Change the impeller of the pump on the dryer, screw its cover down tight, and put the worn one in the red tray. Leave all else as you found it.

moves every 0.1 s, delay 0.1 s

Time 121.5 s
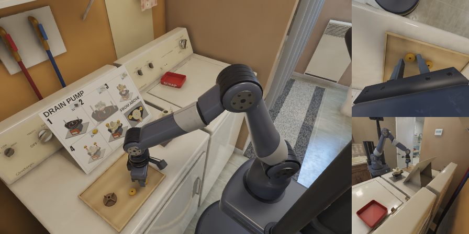C544 R471685355500600500495500400035e540577357

R501507500
hold
hold
hold
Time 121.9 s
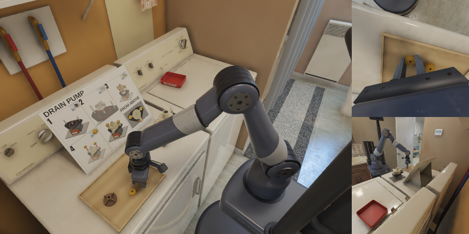C544 R471688355500600500494500400025e538578357

hold
R501489501500498500500
R502478504500495500500
R505468515500488500500
R509463527500480500500
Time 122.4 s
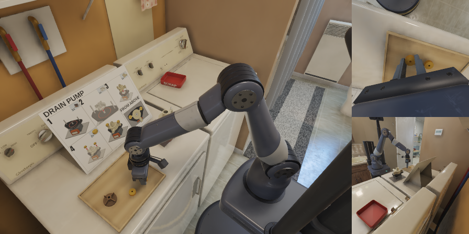C544 R471682356500600500500500400025e541576357

R513463538500472500500
R515467545501466499500
R514472545501464499500
R513476543501464500500
